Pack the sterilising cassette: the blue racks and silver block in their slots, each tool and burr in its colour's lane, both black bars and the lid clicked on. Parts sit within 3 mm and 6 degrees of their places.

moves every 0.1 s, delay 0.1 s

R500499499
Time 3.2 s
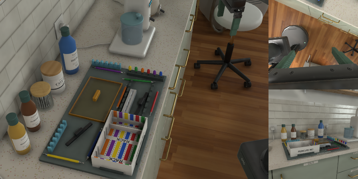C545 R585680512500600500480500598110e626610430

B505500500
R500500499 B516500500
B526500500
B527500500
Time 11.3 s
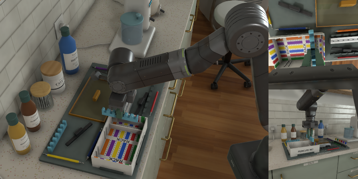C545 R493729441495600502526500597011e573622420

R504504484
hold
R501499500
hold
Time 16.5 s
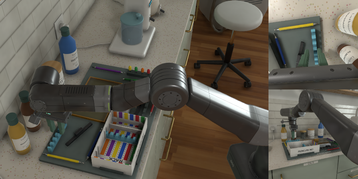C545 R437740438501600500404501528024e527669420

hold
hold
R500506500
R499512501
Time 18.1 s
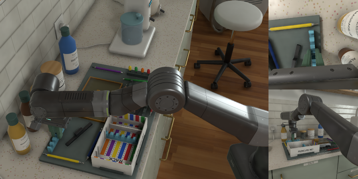C545 R437747439500600500404500527011e526671420

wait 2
R507488497500501501500
R513475494500502501500
R522464490500507500500
R528463487500514500500
R532468486500521500500
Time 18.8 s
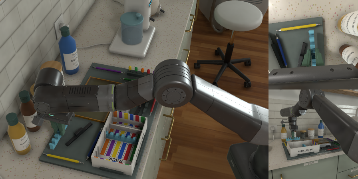C545 R442738437499600500405499531011e531661419

R532476486500527500500
R530485486499530500500
R527491487499530501500
R526495489500530501500
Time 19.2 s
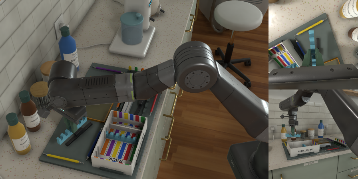C545 R456727430499600500427499568011e546642416

R525497489500530500500
R525498489499530500500
R525500489499530501500
R527501488500531501500
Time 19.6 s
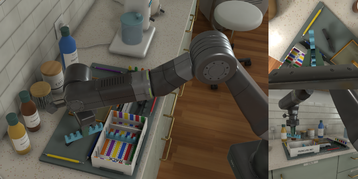C545 R466727425498600500463499593011e555634413

R530502486500530501500
R535504484499530501500
R537506484499528501500
R533506486499522500500
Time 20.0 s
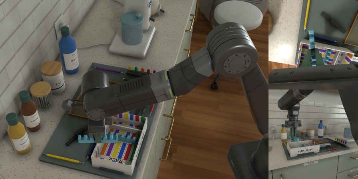C545 R479728419496600501507499600011e565627411

R526506489499515500500
R515503494499508500500
hold
R501499500
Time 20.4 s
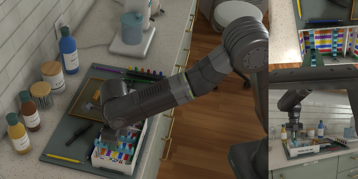C545 R488730415496600501525500597011e570624410

hold
R501500500
R500503500501500500500
R500507501501500501500
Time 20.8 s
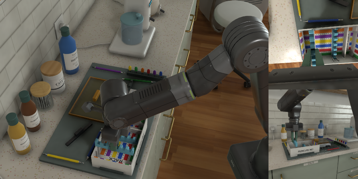C545 R488731415496600501526500597011e569624410

R502507500
R504504500
R503504500500500498500
R501507500500500497500
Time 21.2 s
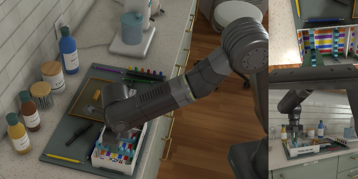C545 R489734416496600502526499597011e568625409

R499515500499500497500
R500520500499500498500
R501521501
R501519500
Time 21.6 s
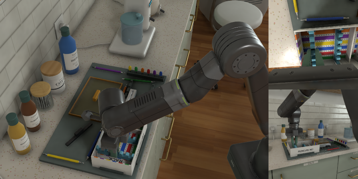C545 R488740416500600501526499597011e564627409

R501514500
R501509500
hold
R501501500
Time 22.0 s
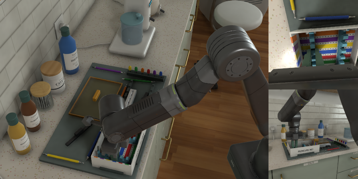C545 R488746416500600501526500597011e561630409

hold
hold
R501501500500500500510
R501501500500500500508
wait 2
R501494500
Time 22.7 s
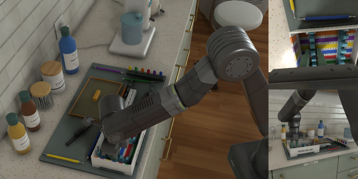C545 R488746416500600501526500597021e561630409

R501484500
R501473501500499500500
R501464503500497500500
R502466510500490500500
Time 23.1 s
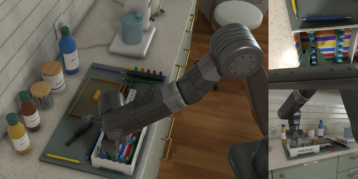C545 R488740416500600501525500597019e564628409

R504477521500481500500
R505489530500474500517
R506496535500471500500
R506499536500470500500
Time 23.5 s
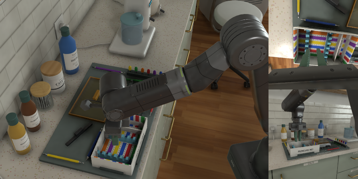C545 R490730426500600500495500600019e569624415

R506500535501470500500
R505500535501469500500
R506500535500469499500
R506500535500469499500
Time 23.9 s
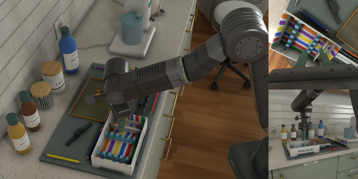C545 R491730439499600500457499590036e569624420

R506500535500469500500
R505500535500470501500
R505500535500470500500
R505504533501471500500
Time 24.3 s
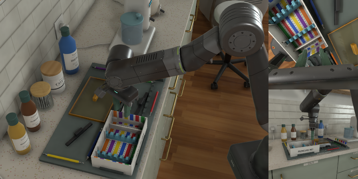C545 R494730456500600499419500558036e568625428

R505512530501473500500
R505519522500480500500
R503523511500489500500
R502519503
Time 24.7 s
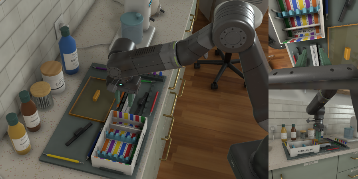C545 R495737468501600499404501528036e564628433

R501509499
R501501499
hold
hold
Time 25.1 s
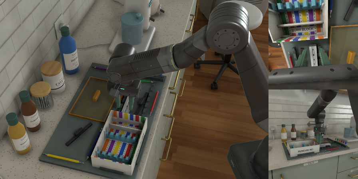C545 R495741468500600500403500526036e563629433

R501487499
R501478499
R501483499
R501498498
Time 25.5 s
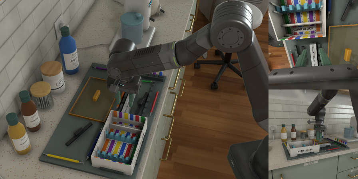C545 R495735468500600500403500526036e566627433

R501511498
R502517499
R502512499
hold
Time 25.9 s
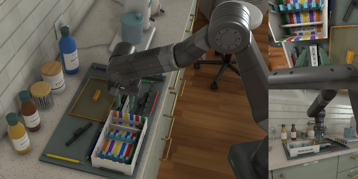C545 R495740467501600500403501526036e563629433

hold
R501499500
R501500500
R501504500500499501500
R501509500
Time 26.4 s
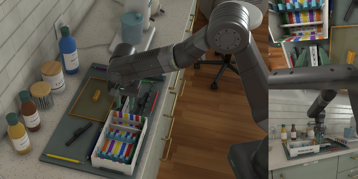C545 R495740468500600500403500526036e563629433

R501510500
R501508499
R501505499
R501504499
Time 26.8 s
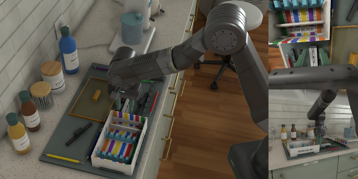C545 R495744468500600500403500525036e562630434

hold
hold
R501499500500500500464
hold
hold
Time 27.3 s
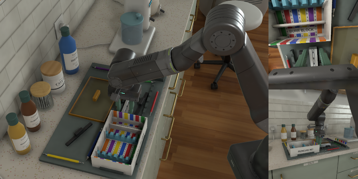C545 R495746468500600500403500525036e561631434

hold
hold
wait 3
R500486495501501501500
R498472492501504501500
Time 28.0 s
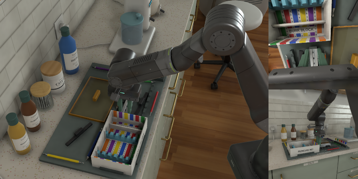C545 R495745468500600500403500526023e562630433

R495461489501512503500
R494459488500521505500
R494465489500527507500
R495474491500530508500
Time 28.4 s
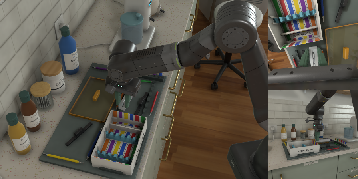C545 R493732464496600501409496542023e568625430

R495482493499531508500
R496486494498530508500
R497489495497530508500
R497490495497530509500
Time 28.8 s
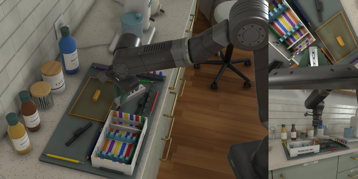C545 R490723460484599504442487580023e576621427

R497491494496530509500
R497493493495530509500
R496494492494530509500
R495496491493530509500
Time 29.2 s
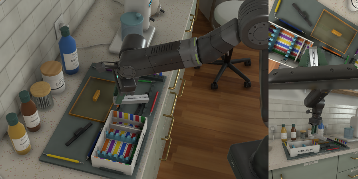C545 R488720458473596507484488598023e580619425

R494498489493528509500
R494499488493525509500
R497500492495515506500
R500499497498505502500
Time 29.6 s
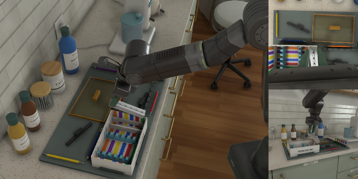C545 R486719454465593510521498598023e582618423

hold
hold
R502506500500501499500
R503512500
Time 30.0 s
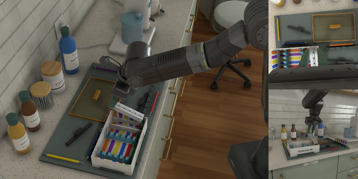C545 R485720453464593510525500597023e581618423

R504517499
R504517499
R503515499499500500500
R502513500
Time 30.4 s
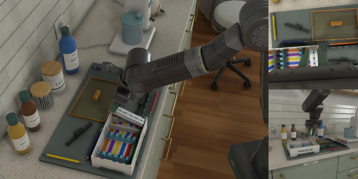C545 R486726453464593510526500597023e579619423

R502512500
R501511499
R501509499
R501507499
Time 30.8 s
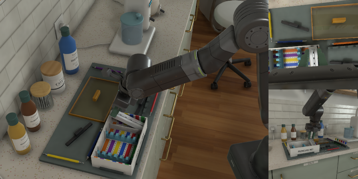C545 R486732453465593509526500597023e576621423

hold
R502500499
hold
hold
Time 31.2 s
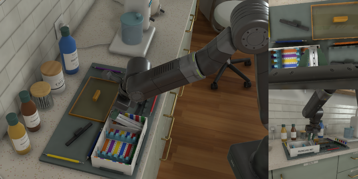C545 R486734453465593509526500597023e575621424

R501499500500500500510
R501499500500500500506
hold
hold
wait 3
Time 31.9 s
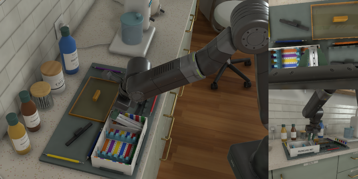C545 R486734453465593509526500597029e575621424

hold
R501499500
R503495504
R506490510
R511486523500500499500
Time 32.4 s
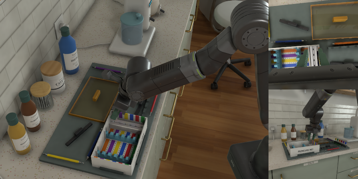C545 R487733455465593509526500597029e576620424

R515486535500499497487
R517491545499498493500
R518498550498497489500
R519502552498496487500
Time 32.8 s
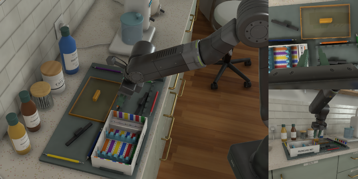C545 R493729470471596507524500597023e577621432

R519503552498496487500
R519505551498496488500
R519510550498496488500
R518516548498497490500
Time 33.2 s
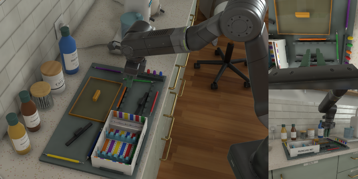C545 R501731493489599502517500598016e570627445

R516520544499498492500
R512519535500499495500
R509515524500499497500
R505508512
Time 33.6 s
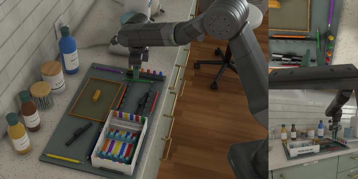C545 R506739510500600500514500599016e565635455

hold
hold
hold
hold
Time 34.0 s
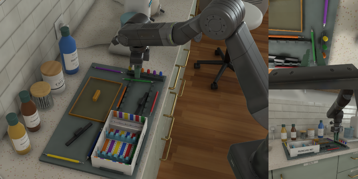C545 R507741512500600500514500599016e564635456

R502508499
R502516499
R502519499
R501515499
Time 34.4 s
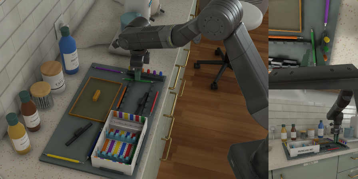C545 R507746512500600500514500599016e563637457

R501510499
R501505499
R501502499
hold
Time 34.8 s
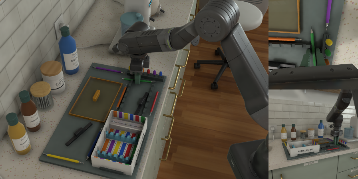C545 R507749512500600500514500599016e562639458

hold
R501499499500500500484
hold
hold
hold
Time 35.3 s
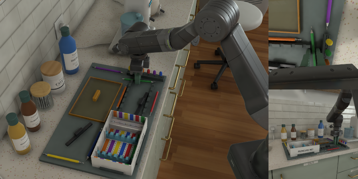C545 R507749512500600500514500599015e562639458

hold
hold
hold
hold
R501486500
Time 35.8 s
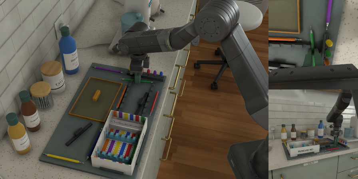C545 R507749512500600500514500599007e562639458

R501471499
R501457497500499501500
R501453491500497500500
R500461477500490500500
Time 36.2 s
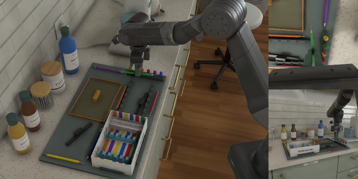C545 R507734510500600500512500599007e567633453

R499476463500482500500
R498489451500477500500
R498497445500474500500
R498500443500473500500
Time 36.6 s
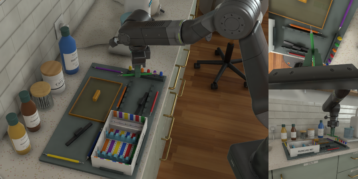C545 R506728491500600500481500598007e572626442

R498500443500473500500
R498500442500473500500
R498500442500473500500
R499500443500473500500
